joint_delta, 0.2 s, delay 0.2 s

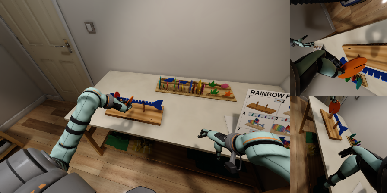R joints 54 49 -55 122 72 -77 50, 421 -60 913, 0 0 -100, 64 77 0, 81, tips 13 -11 103, 18 88 105, 3 89 106. L joints 2 35 22 131 89 -97 -80, 429 357 968, 86 22 -46, 1 89 45, 0, tips 13 -32 105, 17 -45 106, 4 -45 106. Torso joints 261. Base. Head 30 37. Camera 123 44 1395, 62 40 -67, 50 -87 -5

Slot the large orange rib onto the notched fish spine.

R500501500500501500500500t500500499i500501500m500499500 L528599616321683510610499t501494498i500504499m500502499 B500500500
